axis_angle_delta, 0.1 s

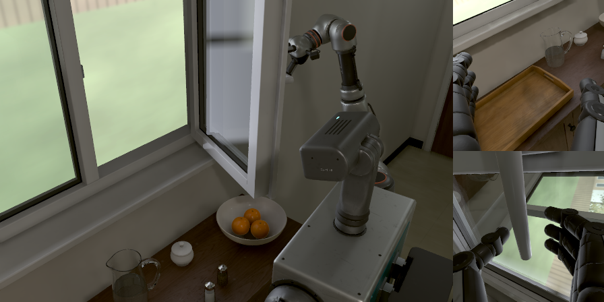R 484 -426 769, 46 75 -47, 22 41 88, 43, tips 0 -33 145, 23 28 147, 0 28 147, -23 28 147. L 402 414 348, 79 -59 -19, -61 -71 -35, 126, tips 0 76 145, 23 -74 147, 0 -74 147, -23 -74 147. Base. Camera -131 734 1255, 48 -71 -51, -83 -56 1

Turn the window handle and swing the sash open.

right position: -0.3 -0.5 0.1; rotation: -0.15 0.99 0.06 0.1; gripper: 7.7; thumb: 0.0 -1.9 0.0; index: 0.0 2.0 0.0; middle: 0.0 1.9 0.0; ring: 0.0 1.9 0.0
left position: 0.0 0.0 0.0
base: 0.0 0.0 0.0
